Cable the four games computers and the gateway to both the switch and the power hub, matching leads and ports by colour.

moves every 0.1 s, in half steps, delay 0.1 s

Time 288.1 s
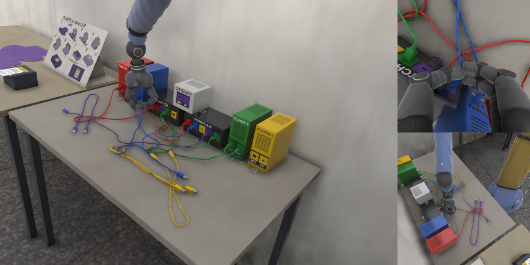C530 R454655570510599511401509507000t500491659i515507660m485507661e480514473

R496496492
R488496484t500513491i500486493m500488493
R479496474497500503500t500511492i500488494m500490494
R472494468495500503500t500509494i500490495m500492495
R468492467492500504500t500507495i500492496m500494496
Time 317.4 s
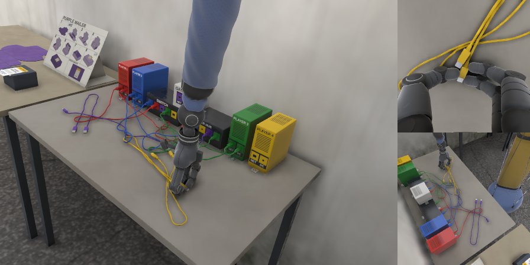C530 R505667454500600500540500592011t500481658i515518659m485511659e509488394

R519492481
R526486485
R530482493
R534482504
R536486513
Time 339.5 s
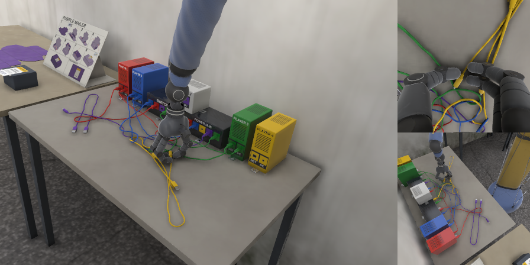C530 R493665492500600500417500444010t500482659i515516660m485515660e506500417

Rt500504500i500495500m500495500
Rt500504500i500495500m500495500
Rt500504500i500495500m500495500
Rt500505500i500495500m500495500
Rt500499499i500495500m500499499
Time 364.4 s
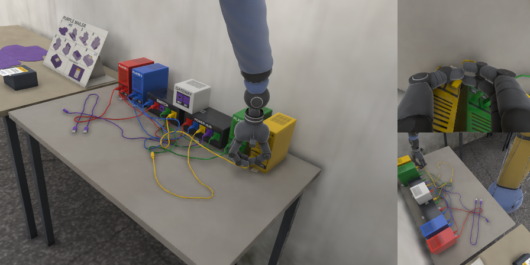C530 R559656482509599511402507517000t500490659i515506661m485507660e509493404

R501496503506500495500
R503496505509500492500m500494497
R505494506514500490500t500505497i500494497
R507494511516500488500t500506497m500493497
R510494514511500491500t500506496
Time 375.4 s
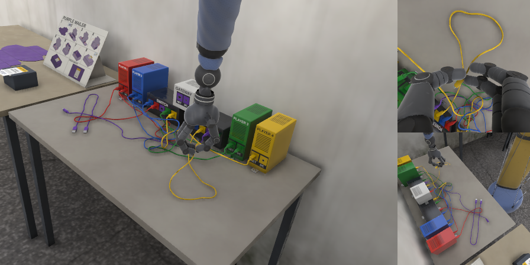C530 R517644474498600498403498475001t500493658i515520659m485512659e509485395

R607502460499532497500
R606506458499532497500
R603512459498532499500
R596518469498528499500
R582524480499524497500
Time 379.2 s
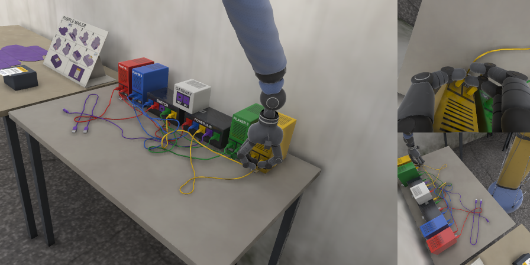C530 R569655477506600506401505516001t500493658i515520659m485513660e508496408

R500496500519500485500
R501496503519500485500
R503496505516500488500
R505496510511500493500
R508496513
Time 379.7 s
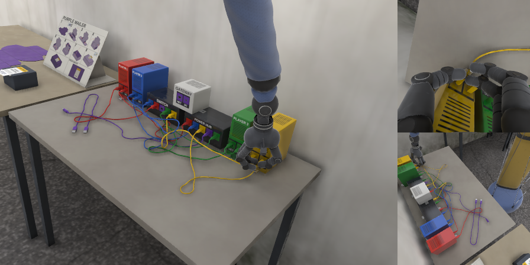C530 R569655477517597519402514516001t500493658i515520659m485514660e509490400

R512496516
R513496519
R511496518
R509498518
R507498517
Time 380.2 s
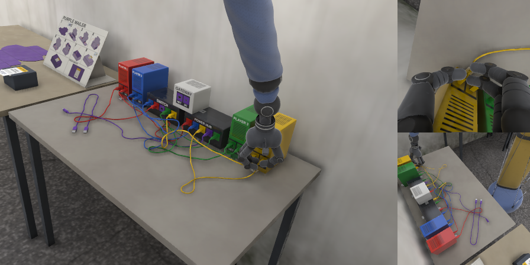C530 R571655478517596520402514516003t500494657i515521660m485517660e509491400

hold
hold
R501496509t500499500m500494499
R497496501t500492501i500499500m500498499
R497496497t500485502i500500501m500503499
R497496497500504500500t500484503m500505500
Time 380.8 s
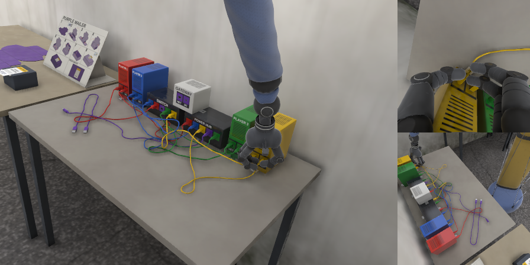C530 R570655478517596521402514516006t500490658i515521660m485516660e509490400

Rt500490500m500506500
R494496498m500506501
R493496496t500499499
R493496496i500500499m500505502
hold
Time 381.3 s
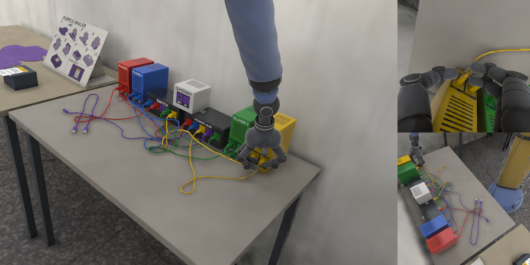C530 R570655478517596520402514517022t500477658i515522660m485522659e509490399

R497496497
hold
Rm500501501
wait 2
R497492497
R494486494m500499500
R486474485497500501500
R476462478494500505500
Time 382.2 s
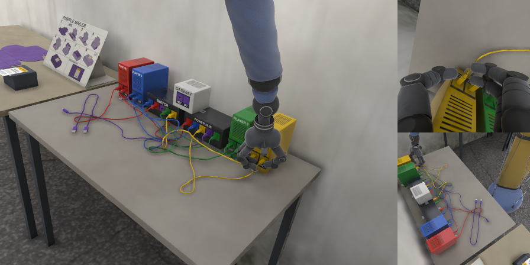C530 R570654477517596520402514517023t500477658i515522660m485523661e509489398

R459452477491496508500m500499499
R441450481489494509500
R418460500487488507500
R404470520490484505500
R389482539491480503500e501512509
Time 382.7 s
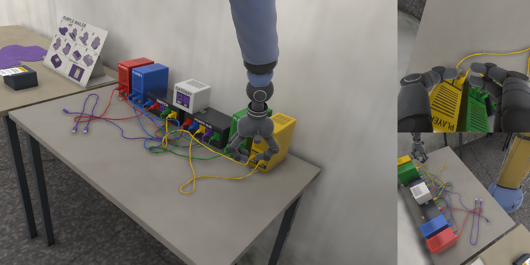C530 R558644473512598514401510512022t500477658i515522660m485522660e509481391

R386488548493478502500
R384492556496478501500
R385496554496478501500
R385498554496478501500
R385498554496478501500
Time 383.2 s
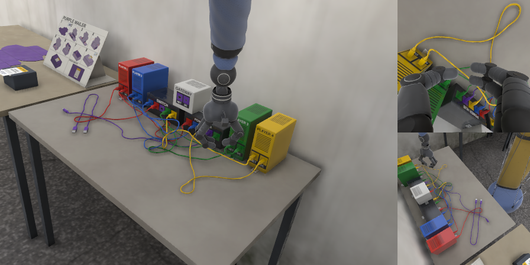C530 R529642486509599510401510493022t500477658i515522660m485522660e509484394

R385498554496476501500
R385498554496476501500
R385496554496478501500
R385496552496478501500
R387496553496478501500
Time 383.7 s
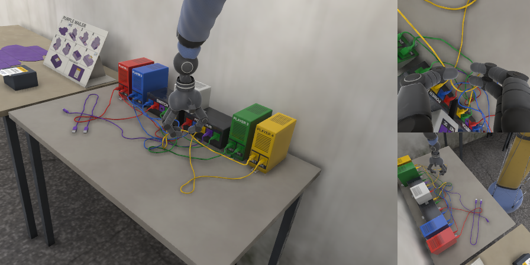C530 R500642500507599508404509472022t500477658i515522660m485522660e509492405

R386498555496478501500e486540571
R386498555497478501500e483538574
R385496554497476501500e479534581
R385498552496476501500e477538581
R389496553496478501500
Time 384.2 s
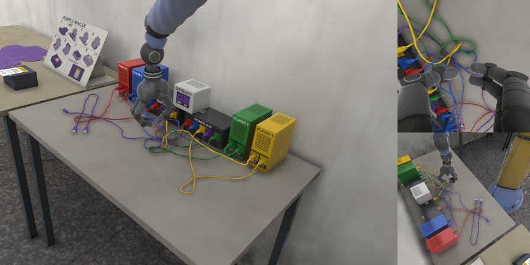C530 R471642514505600507412508453022t500477658i515522660m485522660e505501423

R388498551496478501500
R385496552497478501500
R385496552497478501500
R387498553497478501500
R386498555498476499500e448534593
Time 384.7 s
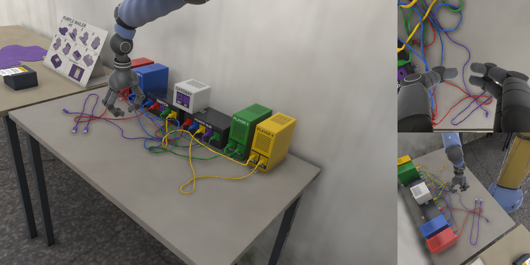C530 R442642529503600504423505436022t500477658i515522660m485522660e496511445

R386496555498476499500e443528593
R387496553497478501500e440528590
R385498552497478501500e437528587
R386498550497478501500
R386498555497478501500
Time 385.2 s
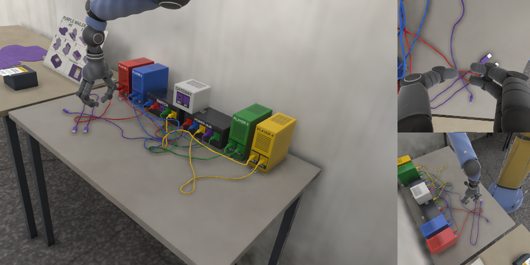C530 R413642543502600502438503422022t500477658i515522660m485522660e482519469

R389504553497478501500
R390510551499478502500e419520579
R400514544499480502500e424498577
R415514538499482502500e431492566
R439512527500488500500
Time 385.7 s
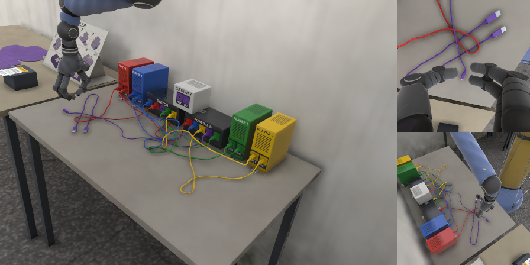C530 R384644557500600500455500411022t500477658i515522660m485522660e461523491

R462506515500492500500
R484502505
hold
hold
R497496497
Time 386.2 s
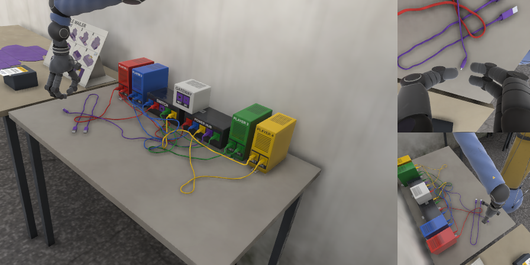C530 R376646562500600500460500408022t500477658i515522660m485522660e454524497

hold
hold
hold
R501506496
R504518493
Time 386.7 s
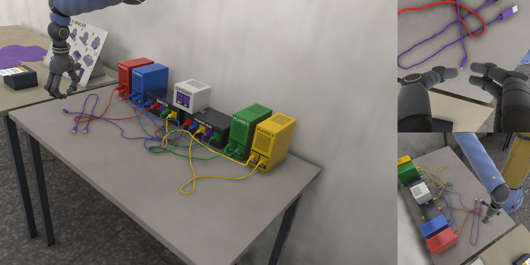C530 R375646562500600500460500408022t500477658i515522660m485522660e453524497

R509534490
R512546489502500501500
R512552487
R508552488
R504544493
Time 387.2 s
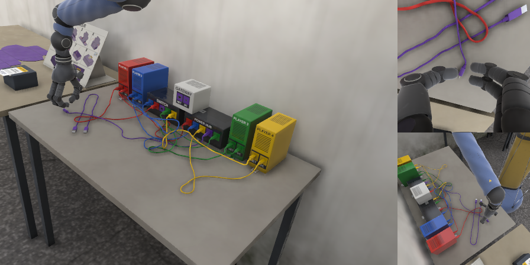C530 R378656560500600500461500408022t500477658i515522660m485522660e454528495

R501536496
R499528497
R499520497
R497512497
R499506497
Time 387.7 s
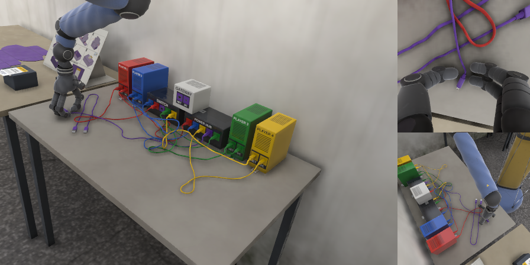C530 R379666559500600500460500408022t500477658i515522660m485522660e452533494

Ri500500501m500500501
Rt500499501
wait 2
R499504496t500504501i500496501m500496501
R499500496
Ri500496501m500496501
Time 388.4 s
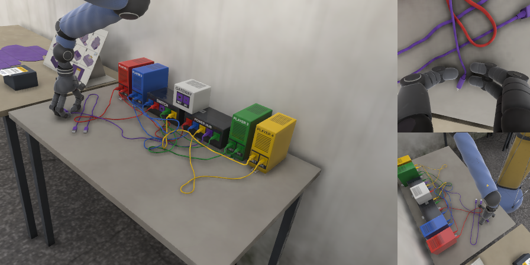C530 R379666559500600501460500408021t500478658i515521659m485521660e452534494

Rt500503500i500495500m500495500
Rt500503500i500495500m500495500
Ri500495500m500495500
Rt500503500i500496500m500496500
Rt500503501i500496501m500496501
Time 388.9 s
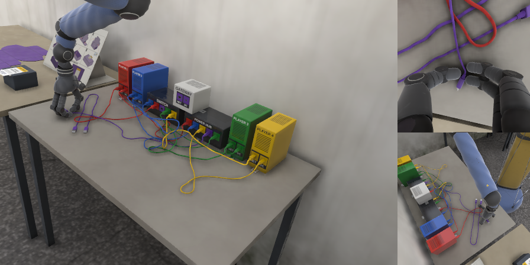C530 R379666559500600501460500408008t500483658i515514659m485514660e452533494

Rt500503501i500496501m500496501
Rt500504501i500496501m500496501
Rt500504500i500496500m500496500
Rt500502499i500498499m500498499
R499498496t500507495i500494496m500493496
